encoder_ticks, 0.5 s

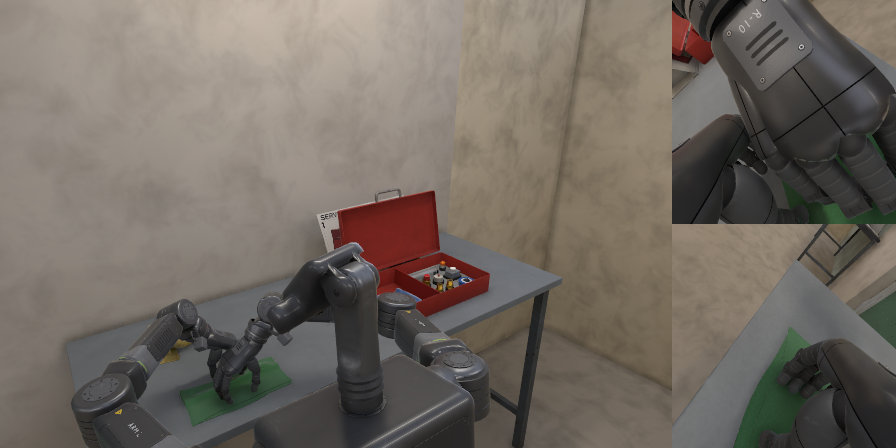R joints 88 24 -80 85 101 -64 -34, 507 18 21, 0 -1 -100, -1 100 -1, 48, tips 15 15 124, 21 78 125, 4 78 126, -12 78 121, -27 80 110. L joints 93 18 -85 59 113 -67 -54, 594 17 21, 0 1 -100, -1 100 1, 47, tips 15 -16 124, 21 -78 125, 4 -78 125, -12 -79 122, -27 -81 110. Torso joints 206. Base. Camera -381 319 782, 79 -52 -34, -55 -83 -1
3053,2316,1137,3012,3194,1318,1657,48,15,15,124,21,78,125,4,78,126,-12,78,121,-27,80,110,3107,2251,1079,2724,3335,1283,1437,47,15,-16,124,21,-78,125,4,-78,125,-12,-79,122,-27,-81,110,206,0,0,2048

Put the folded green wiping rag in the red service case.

3045,2317,1135,3011,3189,1323,1653,48,15,16,125,21,78,125,4,78,126,-12,79,122,-27,80,110,3099,2251,1079,2721,3332,1288,1432,47,15,-16,124,21,-78,125,4,-78,125,-12,-79,122,-27,-81,110,206,0,0,2048
